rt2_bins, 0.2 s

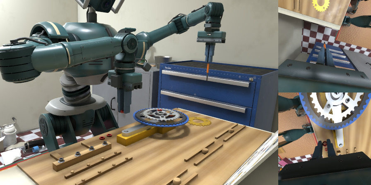R 355 -126 91, 0 0 -100, 100 -2 0, 16. L 408 346 233, 0 0 -100, -100 -3 0, 4. Base. Camera 875 -647 321, -64 73 -23, 75 67 4

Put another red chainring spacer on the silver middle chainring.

0 144 156 131 128 128 128 255 128 128 128 128 128 128 254 128 128 128
